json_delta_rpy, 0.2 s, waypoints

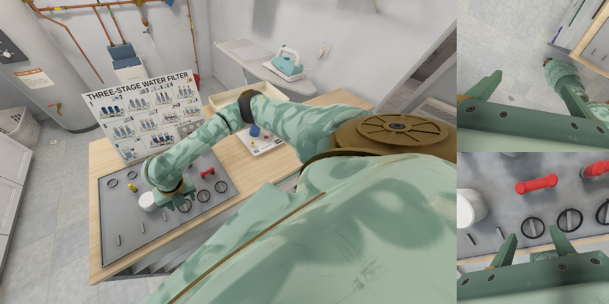R 342 -62 50, -1 2 -100, -24 -97 -1, 61. L 318 467 334, 0 0 -100, 0 -100 0, 110. Base. Head -43 52. Camera 99 -51 575, 44 -42 -79, -69 -73 0

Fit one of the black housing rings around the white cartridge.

{"right": {"position": {"x": 0.6, "y": -0.5, "z": -0.8}, "rotation": {"roll": 0.3, "pitch": -0.2, "yaw": 0.0}}, "left": {"position": {"x": -0.1, "y": -0.3, "z": 0.2}, "rotation": {"roll": -0.1, "pitch": 0.0, "yaw": 0.0}}, "head": {"pan": 0.1, "tilt": 0.0}}
